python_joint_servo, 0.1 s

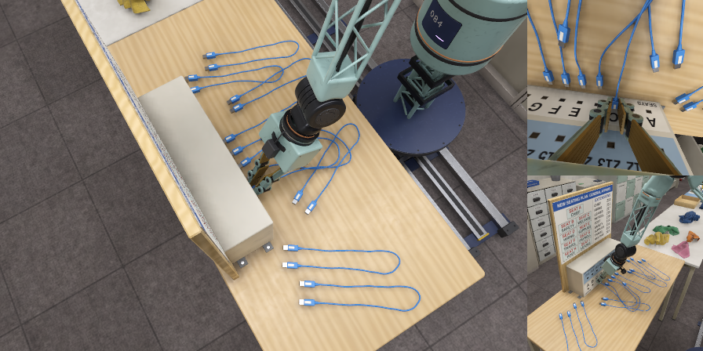R joints -13 50 114 27 -14 -15, 881 152 70, 49 0 -87, 0 100 0, 15. Torso joints 194. Camera 1017 462 1093, -15 -30 -94, -86 51 -2
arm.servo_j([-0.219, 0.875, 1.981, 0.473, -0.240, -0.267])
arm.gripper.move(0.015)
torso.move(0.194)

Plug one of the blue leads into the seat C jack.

arm.servo_j([-0.220, 0.877, 1.992, 0.434, -0.267, -0.229])
arm.gripper.move(0.026)
